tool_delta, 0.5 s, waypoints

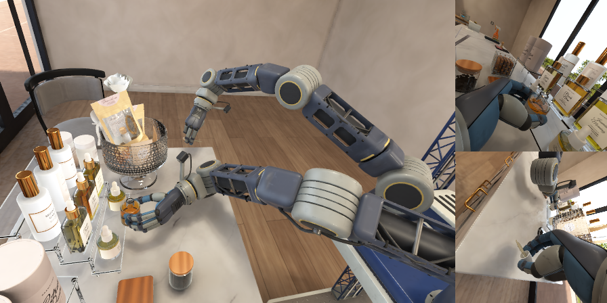R -70 478 769, -24 97 6, -25 0 -97, 16, tips 13 25 104, 20 54 105, 5 55 105, -8 34 48. L -164 463 405, -98 21 -7, -7 0 100, 34, tips 11 -15 105, 18 -61 105, 3 -63 105, -11 -61 102. Camera 539, 7 55 83, 99 -13 0

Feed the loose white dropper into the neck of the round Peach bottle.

R550562429484467464485t501513496i499493498m500494497r500501499 L500491412472500505485t503464487i499519495m501512497r500505499
